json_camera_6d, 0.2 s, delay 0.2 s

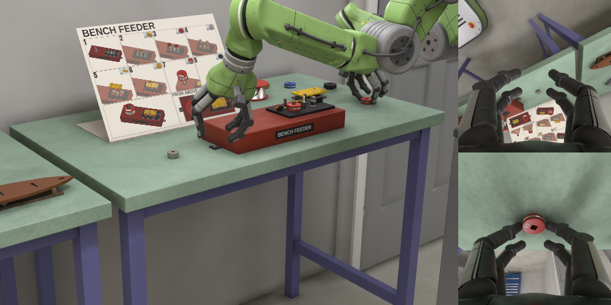R 419 -171 2138, 31 79 53, -63 -26 74, 35, tips 18 -26 146, 18 25 146, -18 24 146, -18 -24 146. L -26 -47 1417, -27 76 58, -95 -14 -26, 44, tips 18 30 147, 18 -30 147, -18 -30 147, -18 30 146. Base. Camera 569, 0 -94 -33
{"right": {"position": [0.419, -0.171, 2.138], "rotation": [-0.717, 0.560, -0.415, -0.626, -0.256, 0.737], "gripper": 0.035, "thumb": [0.018, -0.026, 0.146], "index": [0.018, 0.025, 0.146], "middle": [-0.018, 0.024, 0.146], "ring": [-0.018, -0.024, 0.146]}, "left": {"position": [-0.026, -0.047, 1.417], "rotation": [0.115, 0.629, -0.769, -0.955, -0.144, -0.260], "gripper": 0.044, "thumb": [0.018, 0.030, 0.147], "index": [0.018, -0.030, 0.147], "middle": [-0.018, -0.030, 0.147], "ring": [-0.018, 0.030, 0.146]}, "base": [0.000, 0.000, 0.000]}

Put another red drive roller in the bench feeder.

{"right": {"position": [0.419, -0.171, 2.138], "rotation": [-0.716, 0.562, -0.414, -0.627, -0.256, 0.736], "gripper": 0.017, "thumb": [0.018, -0.012, 0.143], "index": [0.018, 0.005, 0.141], "middle": [-0.018, 0.006, 0.141], "ring": [-0.018, -0.007, 0.141]}, "left": {"position": [-0.026, -0.047, 1.417], "rotation": [0.115, 0.628, -0.769, -0.955, -0.143, -0.260], "gripper": 0.044, "thumb": [0.018, 0.030, 0.147], "index": [0.018, -0.030, 0.147], "middle": [-0.018, -0.030, 0.147], "ring": [-0.018, 0.030, 0.147]}, "base": [0.000, 0.000, 0.000]}
